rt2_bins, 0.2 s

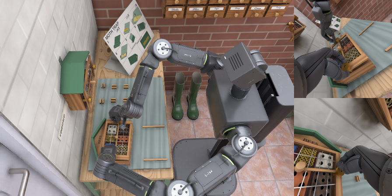R 583 -35 919, 3 -2 -100, 83 -55 3, 0, tips 22 40 101, 19 47 105, 5 47 104, -8 36 48, -18 35 43. L 590 154 918, 0 -4 -100, 0 100 -4, 21, tips 12 -23 104, 20 -58 105, 5 -56 105, -9 -36 47, -19 -36 42. Base. Camera 457 539 1953, -3 -56 -83, -100 4 1

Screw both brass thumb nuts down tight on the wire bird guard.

0 129 128 135 128 128 128 222 128 121 130 129 131 129 128 131 129 128 127 133 128 127 132 128 128 129 128 128 128 182 128 129 128 128 126 128 128 126 128 128 128 128 128 128 128 128 128 128
